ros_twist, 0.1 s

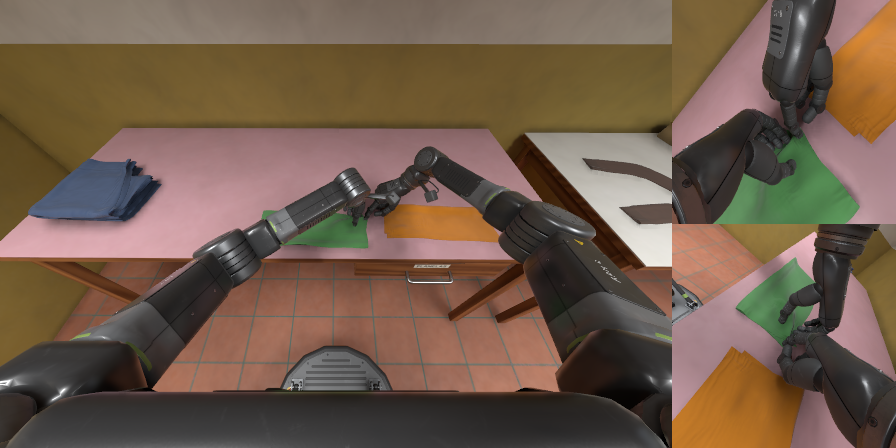R 559 -163 832, 0 -4 -100, 0 100 -4, 0, tips 33 78 95, 29 109 122, 5 40 64, -10 37 59, -22 38 55. L 537 -68 838, -13 3 -99, -97 21 13, 25, tips 14 -27 124, 21 -67 125, 4 -67 125, -13 -68 122, -28 -70 109. Base. Head 0 52. Camera 76 -1 1413, 61 0 -80, 0 -100 0

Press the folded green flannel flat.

right_twist: {linear: {x: 0.004, y: -0.011, z: 0.055}, angular: {x: -0.04, y: 0.02, z: 0.08}}
right_gripper: {position: 0.000}
right_thumb: {thumb_x: 0.000, thumb_y: 0.000, thumb_z: 0.000}
right_index: {index_x: 0.000, index_y: 0.000, index_z: 0.000}
right_middle: {middle_x: 0.000, middle_y: 0.000, middle_z: 0.000}
right_ring: {ring_x: 0.000, ring_y: 0.000, ring_z: 0.000}
right_little: {little_x: 0.000, little_y: 0.000, little_z: 0.000}
left_twist: {linear: {x: -0.004, y: 0.001, z: 0.007}, angular: {x: 0.00, y: 0.00, z: 0.00}}
left_gripper: {position: 0.026}
left_thumb: {thumb_x: 0.000, thumb_y: 0.000, thumb_z: 0.000}
left_index: {index_x: 0.000, index_y: 0.000, index_z: 0.000}
left_middle: {middle_x: 0.000, middle_y: 0.000, middle_z: 0.000}
left_ring: {ring_x: 0.000, ring_y: 0.000, ring_z: 0.000}
left_little: {little_x: 0.000, little_y: 0.000, little_z: 0.000}
cmd_vel: {linear: {x: 0.000, y: 0.000}, angular: {z: 0.00}}
head: {pan: 0.00, tilt: 0.00}
